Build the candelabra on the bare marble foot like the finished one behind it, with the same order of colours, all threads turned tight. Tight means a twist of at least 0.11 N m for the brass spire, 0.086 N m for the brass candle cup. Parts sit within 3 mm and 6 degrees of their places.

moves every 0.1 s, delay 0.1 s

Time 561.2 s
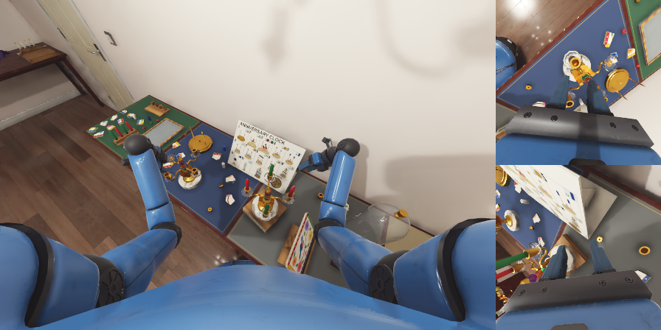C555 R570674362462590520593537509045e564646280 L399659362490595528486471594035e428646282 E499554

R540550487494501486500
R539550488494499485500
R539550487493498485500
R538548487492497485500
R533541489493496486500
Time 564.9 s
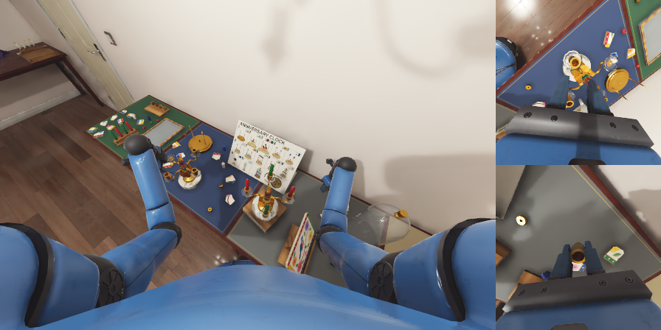C555 R600696352503600506591495540026e565647277 L399659362490595528486471594035e428646282 E499554

R497465506504463495500
R497468506504464494500
R497468506504464493500
R497469505504464492500
R496469505504465491500
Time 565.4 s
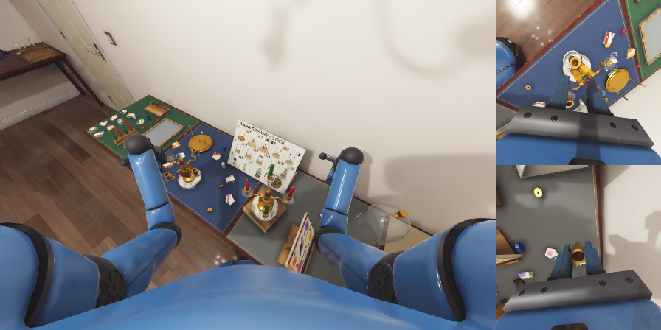C555 R598677356508598518542481589026e564648277 L399659362490595528486471594035e428646282 E499554

R496469505504465490500
R496469505504465489500
R496469505503465488500
R496469505503465487500
R496469505503466486500
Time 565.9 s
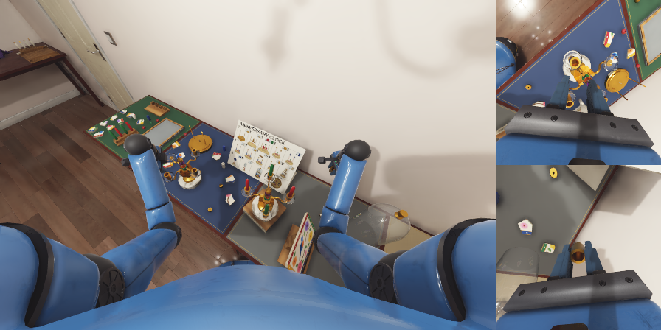C555 R596660359513594532472473592026e563647277 L399659362490595528486471594035e428646282 E499554

R496469504503467485500
R496468504503467484500
R496468504502467483500
R496468504502468481500
R496470504502469481500
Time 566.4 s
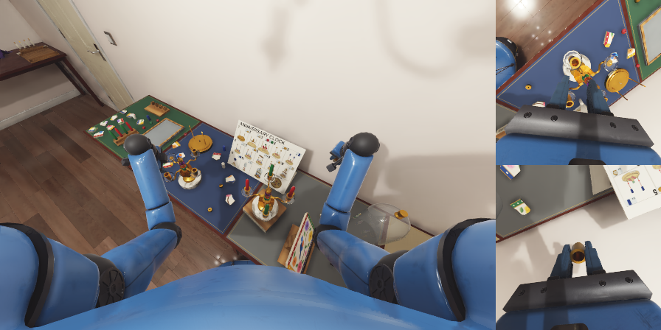C555 R594642361518587546417488554026e563646280 L399659362490595528486471594035e428646282 E499554

R496474503502474484500
R497479502501480487500
R499488501501489492500
hold
hold
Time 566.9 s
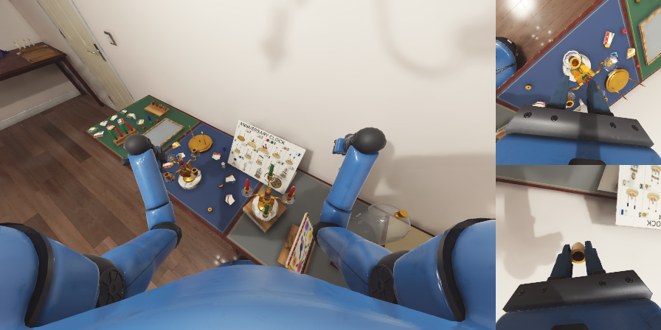C555 R593633362519582553404506526026e563645282 L399659362490595528486471594035e428646282 E499554

R500500500500500500500
B500502499
B500506498
B499510496
B499514494
R497498499 B499519493
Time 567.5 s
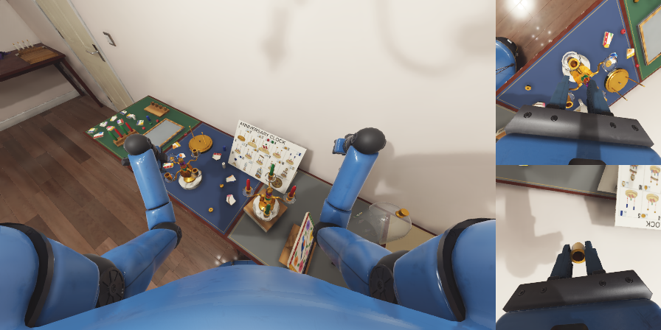C555 R592634362519582553404506526026e563645282 L399659362490595528486471594035e428646281 E499554

B499523491
B499526489
B499529488
B499533487
B499536485
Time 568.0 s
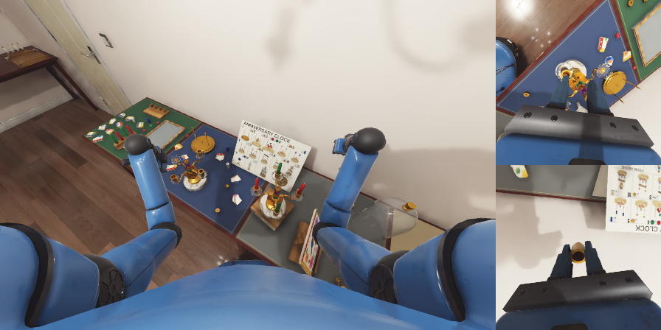C555 R592633362519582553404506526026e563645282 L399659362490595528486471594035e428646282 E499554

B498539484
B498543483
B498546482
B499548480
B498550479
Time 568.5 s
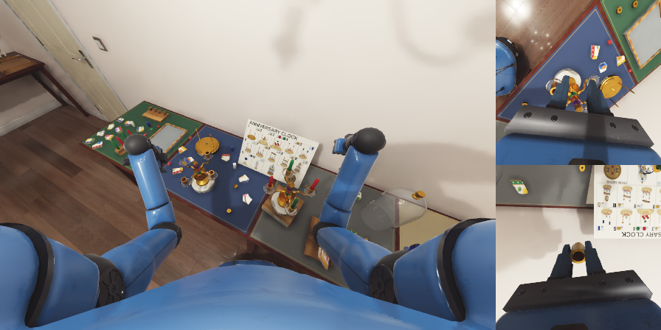C554 R592633362519582553404506526026e563646282 L399659362490595528486471594035e428646282 E499554

B498553479
B498555478
B499557477
B498558476
B498559476
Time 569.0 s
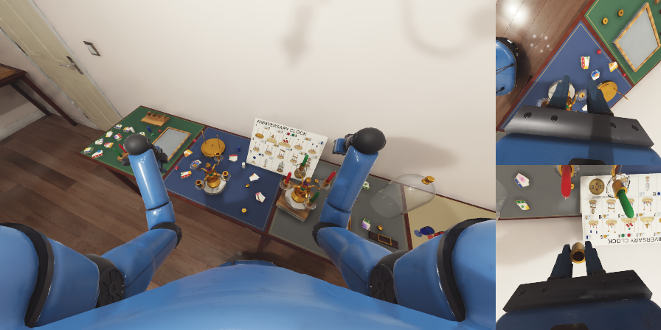C555 R592633362519582553404506526026e563646282 L399659362490595528486471594035e428646282 E499554

B498560475
B498561475
B498562475
B498562475
B499562475
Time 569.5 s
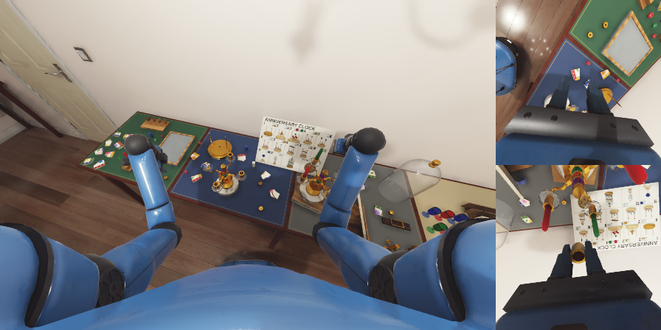C555 R592633362519582553404506526026e563646282 L399659362490595528486471594035e428646282 E499554

B498561475
B498561475
B498560476
B498559477
B498557477
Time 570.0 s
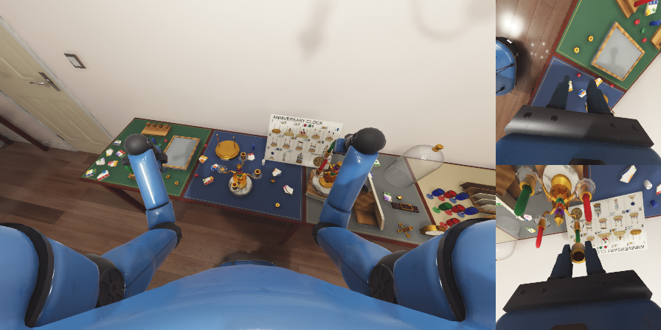C555 R592633362519582553404506526026e563646282 L399659362490595528486471594035e429646282 E499554

B499555477
B499553478
B498551479
B498549480
B498547481
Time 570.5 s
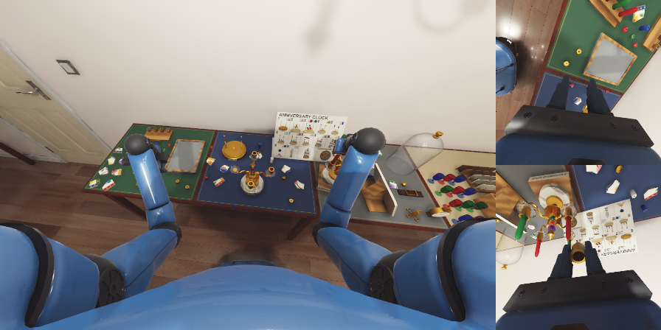C555 R593633362520582553404506526026e564646282 L399659362490595528486471594035e429646281 E499554

B498544483
B498540484
B499537485
B499534486
B499531487
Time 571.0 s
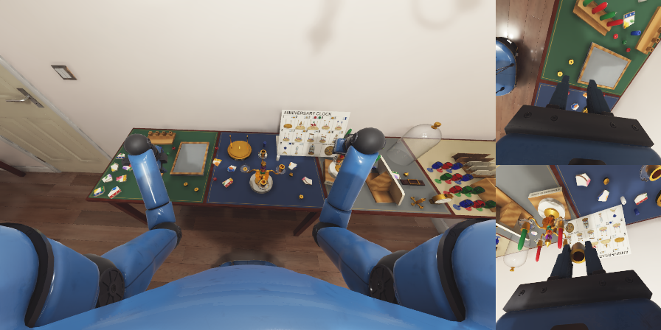C555 R593633362520582553404506526026e564646282 L399659362490595528486471594035e429646282 E499554

B499527489
B499523491
B499519492
B499515494
B499511496
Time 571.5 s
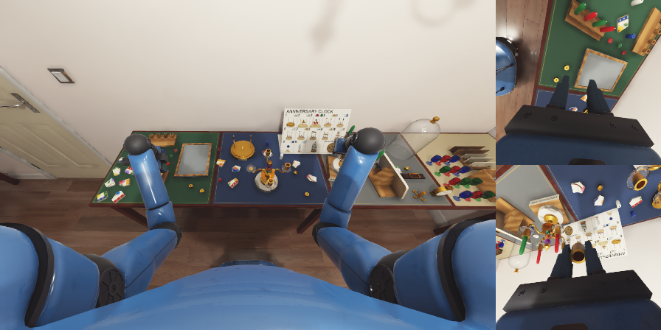C555 R593633362520582553404506526026e564646282 L399659362490595528486471594035e429646282 E499554

B499507497
hold
hold
hold
hold
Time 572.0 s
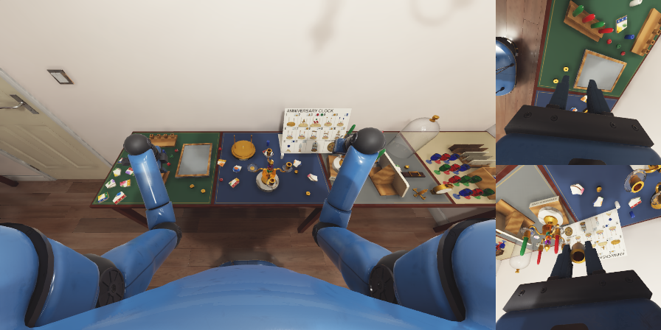C555 R592633362519582553404506526026e563645282 L399659362490595528486471594035e428646282 E499554

hold
hold
L486511501501489495500
L472523502501477490497
L463530503501470487500
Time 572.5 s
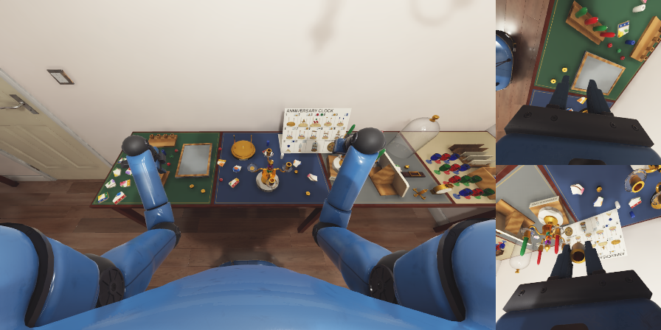C555 R592633362519582553404506526026e563645282 L393664362492596527467472590035e426645282 E499554

L458533504502465486500
L457533503503464486500
L458532502504464485500
L459531502504463485500
L461530502504464486500
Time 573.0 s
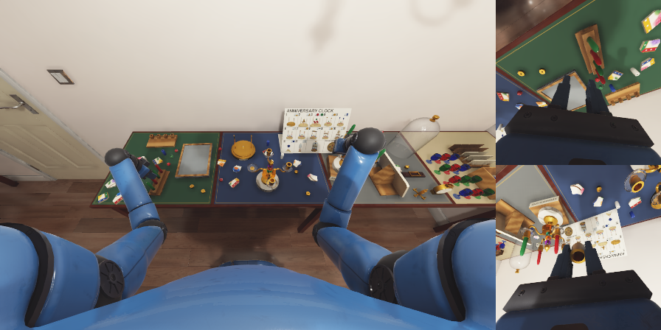C555 R592633362519582553404506526026e563645282 L370683364502596529412487546032e415642283 E499554

L467526501504469488500
L476520500503476491500
L487510500501486495497
L496502500500495498497
L500499500501500500497
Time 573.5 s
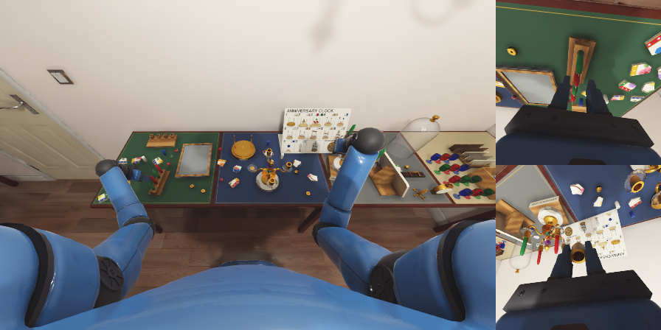C555 R593633362519582553404506526026e563645282 L359692365504594534400501510032e409639284 E499554

L501499500501501501497
hold
L500500500
hold
hold
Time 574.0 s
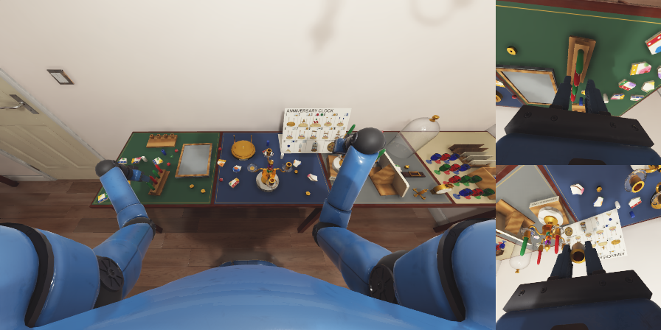C555 R592633362519582553404506526026e563645282 L359692365504594535401500511029e409639283 E499554

hold
L500505500
L501512500499500500500
L501519499
L500523499
L500526499
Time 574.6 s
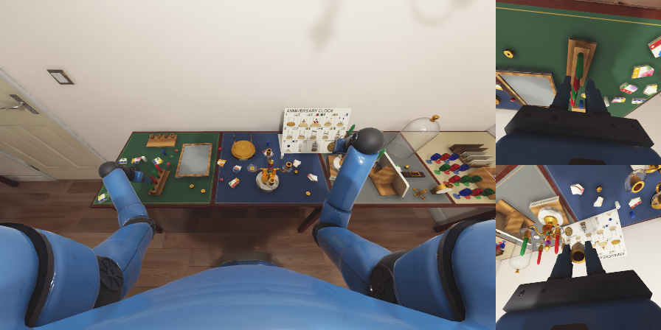C555 R592633362519582553404506526026e563645282 L360698365504594534401500511029e409639284 E499554

L500525500
L500521500
L500517500
L500511500
L500506500
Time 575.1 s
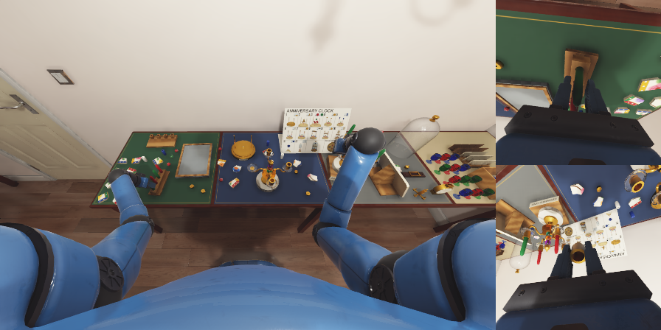C555 R592633362519582553404506526026e563645282 L360710365504594534401500511029e408637285 E499554

L500503499
hold
hold
L500499500500499500483
hold
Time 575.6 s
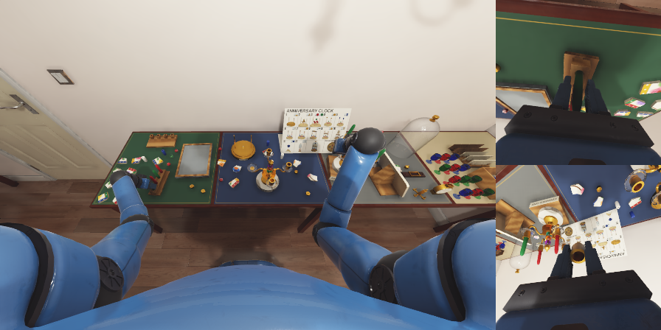C555 R592633362519582553404506526026e563645282 L360712365503594534400500510029e408637285 E499554

hold
hold
hold
hold
R489503502497490496500 L500482500
R477507504495480492500 L500463500500501500500
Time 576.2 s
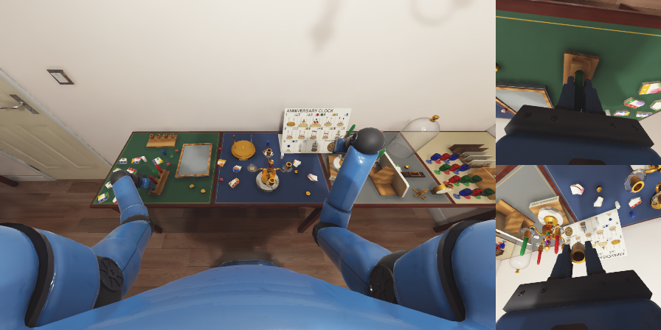C555 R590634363518583553402509520026e563646282 L360708365503594534400500510019e408638285 E499554

R469510506493473490500 L500458499
R463511507492469489500 L500462499
R462511507493467488500 L500477500
R462512506494466488500
R462512506494466488500 L500499500
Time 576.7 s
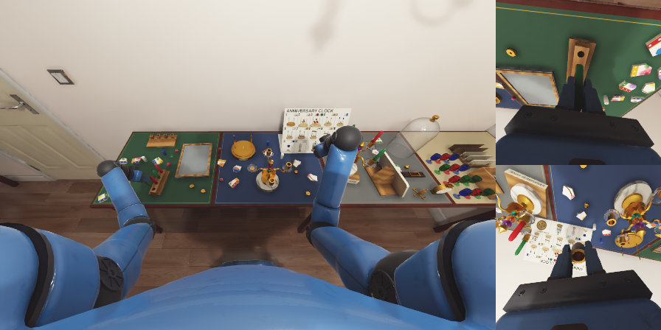C555 R571641367507587548413529460026e557646283 L360693365503594534401500511019e409639284 E499554

R462511505494466488500
R462511505495466489500
R463511505496466490500
R463511505496466490500
R463510504497465489500 L500500500
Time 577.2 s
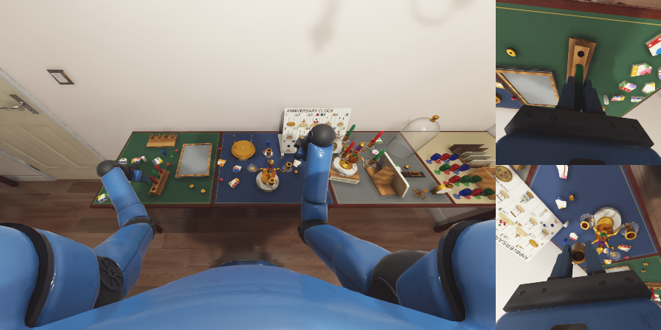C555 R550647370496591540463536414026e551645285 L360693365503594534401500511019e409639284 E499554

R463510504497465490500
R463511503497466491500
R463511503497465491500
R464511503496465491500
R466512502496465491500
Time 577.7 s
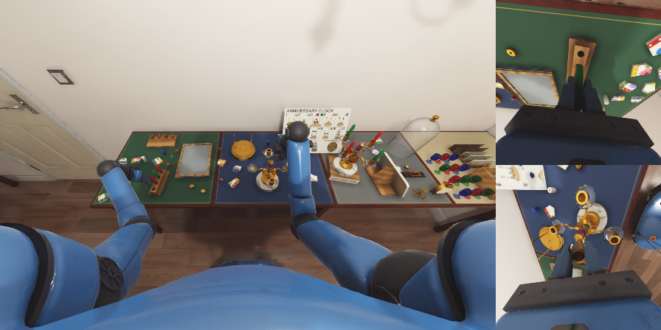C555 R529654372490595529532530410026e544642290 L360693365504594534401500511019e409639284 E499554

R466514501496465492500
R468515502496465492500
R471518502495465492500
R475520503495465492500
R478522504495465492500
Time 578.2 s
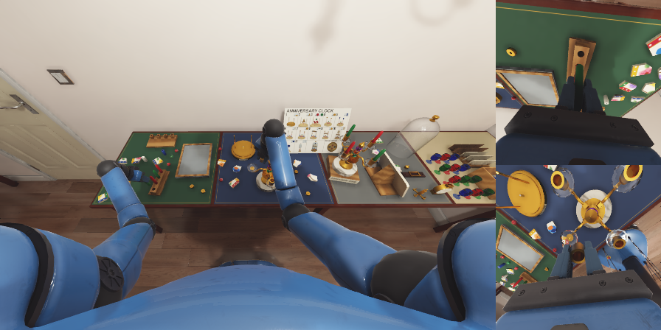C555 R512664374492599513586513450026e536638296 L360693365504594534401500511019e409639284 E499554

R481524504495465493500
R484524504495466494500
R488520503496471495500
R491515502497477496500
R496508501499487498500
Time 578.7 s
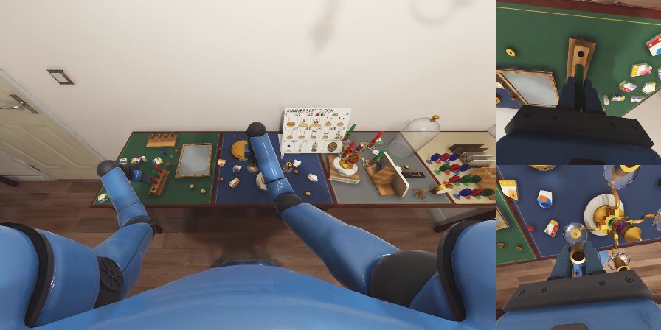C555 R504676376500600500600500506026e530632301 L360693365504594534401500511019e409639283 E499554

hold
hold
R500499500
hold
R500501501
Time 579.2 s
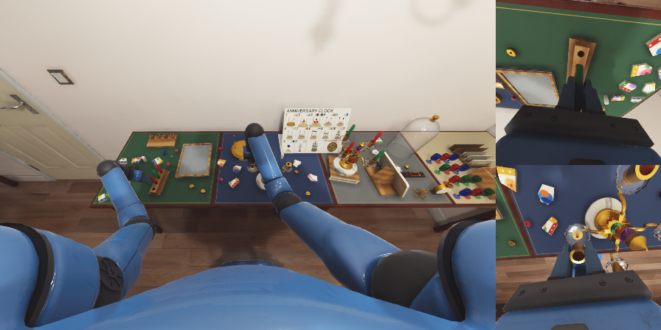C555 R503677376500600500600500509026e530632301 L360693365504594534401500511019e409639284 E499554

R499506505
R499511509499500500500
R499510506
R500507502
R500507500
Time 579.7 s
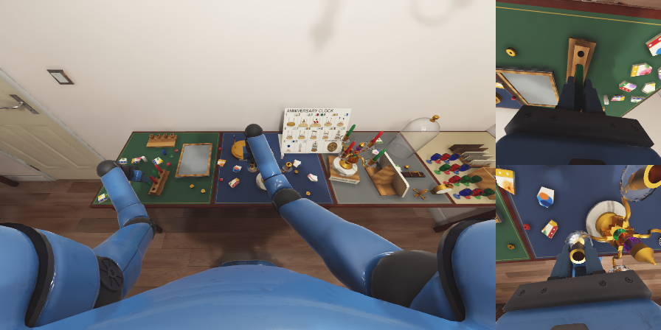C555 R503681379500600499600500509026e529630303 L360693365504594534401500511019e409639283 E499554

R500508499
R500505499
hold
hold
R500501500500523501500
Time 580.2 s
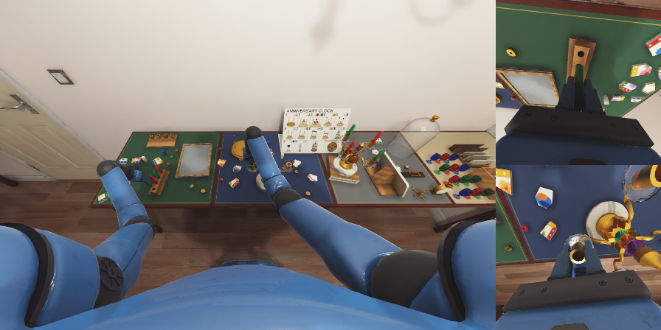C555 R503683379501600500600499509026e529630304 L360693365504594534401500511019e409639284 E499554

R500501500500546501500
R500501499500554501500
R500501499500554501500
R500501499500554501500
R500501499499554501500
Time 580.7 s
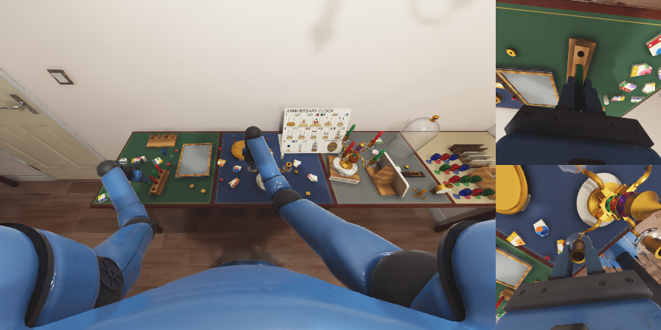C555 R503683379500600500564500423026e529630303 L360693365504594534401500511019e409639284 E499554

R500501499499554501500
R501501500500554500500
R501500500500554500500
R501500499500554500500
R500500499499554500500
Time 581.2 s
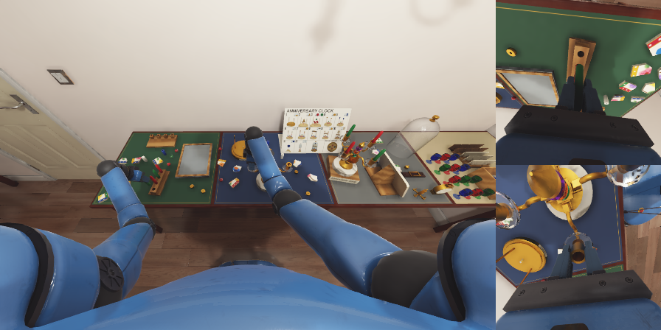C555 R503684379500600501466501406026e530631303 L360693365504594534401500511019e409639284 E499554

R500501499499554500500
R500500499499554500500
R500500499499554500500
R500501499499554501500
R499501499499553501500
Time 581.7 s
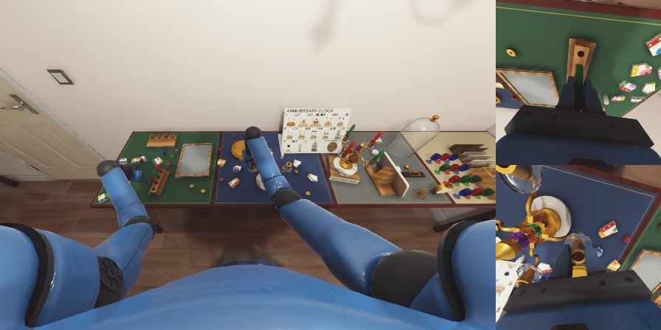C555 R503683379501600501402501481026e529630303 L360693365504594534401500511019e409639284 E499554

R499501499499554501500
R499501500500554501500
R499501500500553502500
R499501500500554502500
R500500500500554501500
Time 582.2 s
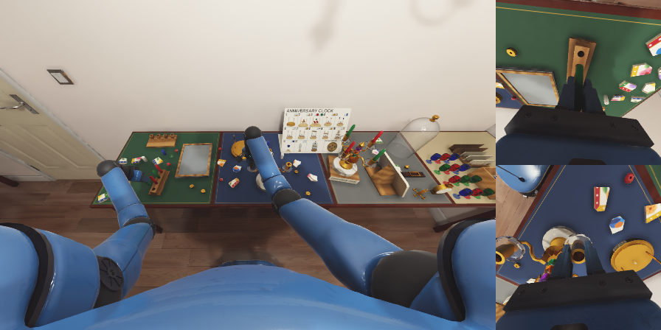C555 R503684379500600500434501575026e529630304 L360693365504594534401500511019e409639284 E499554

R500500501500554501500
R500500501500554500500
R500500500500554500500
R500500500500554500500
R500500500500550500500
